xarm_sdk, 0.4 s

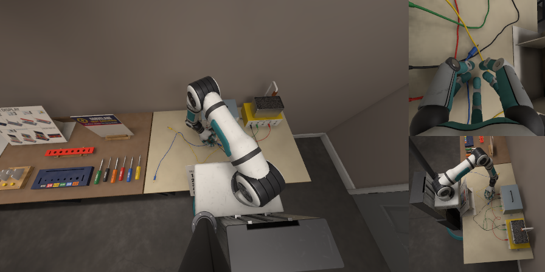R 423 89 852, -31 -57 -76, -72 66 -20, 25, tips 0 -21 147, 20 -6 147, 12 17 147, -12 17 147, -20 -6 146. Base. Camera 6 185 1792, 45 -3 -89, -7 -100 0
arm.set_servo_cartesian([422.8, 89.2, 851.7, -165.2, -38.1, -141.7])
arm.set_gripper_position(135)
arm.move_thumb(0.0, -20.8, 146.9)
arm.move_index(19.6, -6.3, 146.6)
arm.move_middle(11.9, 16.8, 146.8)
arm.move_ring(-11.8, 16.6, 146.6)
arm.move_little(-19.7, -6.2, 146.5)
base.move(0.0, 0.0, 0.0)

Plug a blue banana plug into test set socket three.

arm.set_servo_cartesian([417.8, 36.5, 834.2, -164.3, -40.1, -144.5])
arm.set_gripper_position(157)
arm.move_thumb(0.0, -22.8, 146.9)
arm.move_index(21.6, -7.3, 146.6)
arm.move_middle(12.8, 17.8, 146.8)
arm.move_ring(-12.8, 18.6, 146.6)
arm.move_little(-21.6, -7.2, 146.5)
base.move(0.1, 0.0, 0.0)
